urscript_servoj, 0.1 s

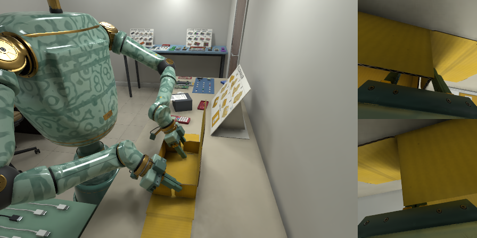R joints 37 44 -73 107 8 -65 97, 499 -184 904, 81 9 -58, -11 99 0, 2. L joints 67 16 -106 92 55 -87 126, 469 46 869, 50 5 -86, -10 99 0, 67. Torso joints 425. Base. Camera 611 -590 1416, -22 83 -51, 97 25 -1
servoj([0.6374, 0.7665, -1.2819, 1.8722, 0.1342, -1.1390, 1.6937]) # right
rq_move(251) # right
servoj([1.1676, 0.2715, -1.8424, 1.5985, 0.9685, -1.5127, 2.2005]) # left
rq_move(101) # left
set_torso([0.425])
set_base([0.000, 0.000, 0.0000])

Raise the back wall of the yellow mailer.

servoj([0.6334, 0.7631, -1.2824, 1.8623, 0.1180, -1.1306, 1.7003]) # right
rq_move(255) # right
servoj([1.1658, 0.2694, -1.8428, 1.5913, 0.9625, -1.5092, 2.1998]) # left
set_base([0.000, 0.000, -0.0001])
